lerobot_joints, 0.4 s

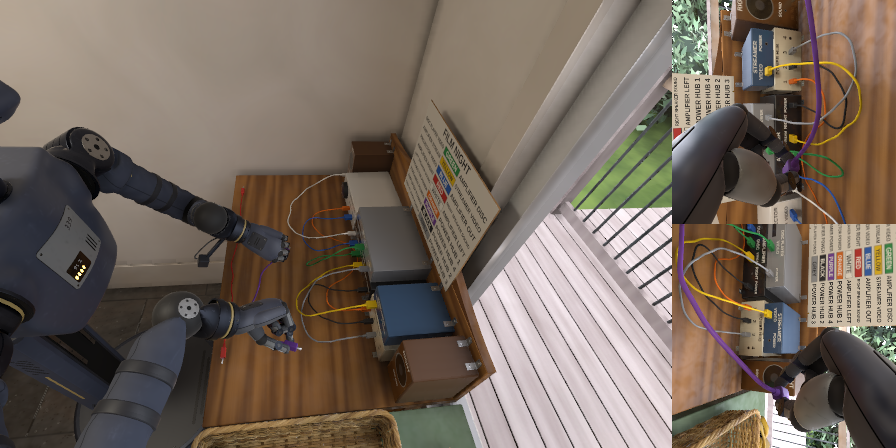R joints 100 55 -99 132 42 -69 27, 519 -176 234, 50 -39 -78, 65 76 4, 0, tips 7 37 123, 16 56 126, 7 45 62, -10 43 56, -22 42 51. L joints 30 17 -41 127 -2 -98 -10, 511 109 148, 44 47 -77, -75 66 -2, 1, tips 14 -36 124, 18 -57 126, 7 -45 63, -10 -43 56, -22 -42 50. Torso joints 680. Base. Camera 531 -439 870, 14 66 -74, 99 -12 9
{"right_j1.pos": 99.8, "right_j2.pos": 55.0, "right_j3.pos": -98.6, "right_j4.pos": 132.4, "right_j5.pos": 41.7, "right_j6.pos": -68.8, "right_j7.pos": 27.3, "right_grip.pos": 0, "right_thumb_x.pos": 6.7, "right_thumb_y.pos": 36.7, "right_thumb_z.pos": 123.1, "right_index_x.pos": 16.4, "right_index_y.pos": 56.4, "right_index_z.pos": 125.7, "right_middle_x.pos": 6.7, "right_middle_y.pos": 45.0, "right_middle_z.pos": 62.1, "right_ring_x.pos": -10.1, "right_ring_y.pos": 43.3, "right_ring_z.pos": 55.6, "right_little_x.pos": -21.9, "right_little_y.pos": 41.8, "right_little_z.pos": 50.5, "left_j1.pos": 30.1, "left_j2.pos": 17.4, "left_j3.pos": -41.5, "left_j4.pos": 127.0, "left_j5.pos": -1.9, "left_j6.pos": -97.8, "left_j7.pos": -10.5, "left_grip.pos": 1, "left_thumb_x.pos": 14.0, "left_thumb_y.pos": -35.5, "left_thumb_z.pos": 124.3, "left_index_x.pos": 18.0, "left_index_y.pos": -57.2, "left_index_z.pos": 126.1, "left_middle_x.pos": 6.6, "left_middle_y.pos": -45.3, "left_middle_z.pos": 62.9, "left_ring_x.pos": -10.0, "left_ring_y.pos": -43.3, "left_ring_z.pos": 55.7, "left_little_x.pos": -21.9, "left_little_y.pos": -42.3, "left_little_z.pos": 50.4, "t1.pos": 679.5, "forward.pos": 0.0, "left.pos": 0.0, "turn_left.pos": 0.0}

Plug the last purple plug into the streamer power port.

{"right_j1.pos": 100.1, "right_j2.pos": 53.2, "right_j3.pos": -101.0, "right_j4.pos": 117.7, "right_j5.pos": 50.3, "right_j6.pos": -46.1, "right_j7.pos": 6.8, "right_grip.pos": 0, "right_thumb_x.pos": 15.4, "right_thumb_y.pos": 63.6, "right_thumb_z.pos": 112.1, "right_index_x.pos": 20.8, "right_index_y.pos": 30.3, "right_index_z.pos": 113.3, "right_middle_x.pos": 6.6, "right_middle_y.pos": 45.0, "right_middle_z.pos": 62.1, "right_ring_x.pos": -10.0, "right_ring_y.pos": 42.9, "right_ring_z.pos": 55.6, "right_little_x.pos": -21.5, "right_little_y.pos": 41.5, "right_little_z.pos": 50.9, "left_j1.pos": 39.5, "left_j2.pos": 16.6, "left_j3.pos": -37.9, "left_j4.pos": 116.8, "left_j5.pos": 17.3, "left_j6.pos": -87.0, "left_j7.pos": -24.3, "left_grip.pos": 0, "left_thumb_x.pos": 18.9, "left_thumb_y.pos": -62.6, "left_thumb_z.pos": 112.3, "left_index_x.pos": 21.2, "left_index_y.pos": -29.2, "left_index_z.pos": 112.1, "left_middle_x.pos": 6.6, "left_middle_y.pos": -45.1, "left_middle_z.pos": 62.3, "left_ring_x.pos": -10.1, "left_ring_y.pos": -43.8, "left_ring_z.pos": 55.2, "left_little_x.pos": -21.5, "left_little_y.pos": -42.2, "left_little_z.pos": 50.4, "t1.pos": 677.7, "forward.pos": 0.2, "left.pos": 0.0, "turn_left.pos": 0.0}
